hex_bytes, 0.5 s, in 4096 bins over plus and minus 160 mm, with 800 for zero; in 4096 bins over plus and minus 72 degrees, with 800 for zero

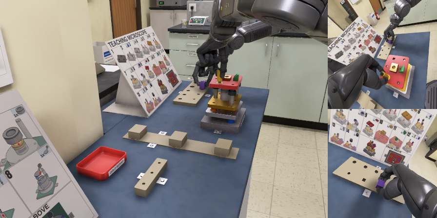R 158 395 1190, -12 95 -28, -92 0 40, 18, tips 15 30 124, 23 63 125, 7 63 125, -10 40 63, -21 39 57. L 165 256 869, 17 98 5, 38 -2 -93, 4, tips 16 -33 124, 16 -58 126, 6 -45 63, -10 -43 56, -22 -42 51. Base. Camera 439, -1 40 92, 100 2 0

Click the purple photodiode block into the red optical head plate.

B7F639662800800800F777F87F38048008008008008008008028007C57FA80A7D8800800800800800800FFF800800800800800800800800800800800800800800800800800800
